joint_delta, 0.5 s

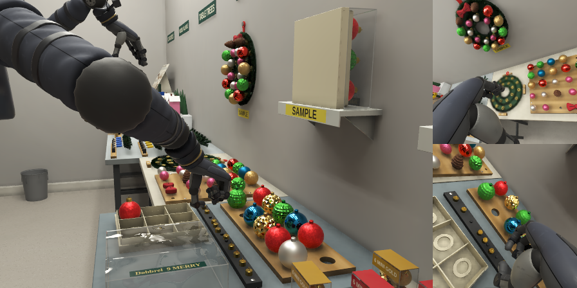R joints 18 70 -48 118 24 -54 64, 458 -336 71, 1 -1 -100, 100 -9 1, 11, tips 17 29 106, 17 65 108, 7 43 74, -10 40 66, -22 39 60. L joints 92 42 -64 106 66 -97 57, 559 170 427, 0 0 -100, -100 0 0, 96, tips 15 12 123, 21 -106 124, 4 -106 125, -13 -107 122, -28 -104 102. Torso joints 762. Base. Camera -111 -965 377, 68 72 -18, 73 -69 0

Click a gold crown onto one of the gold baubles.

R486478492372514606447499t500500500i500500500m500500500r500500500l501501499 L500501500501500500500500 B500500500
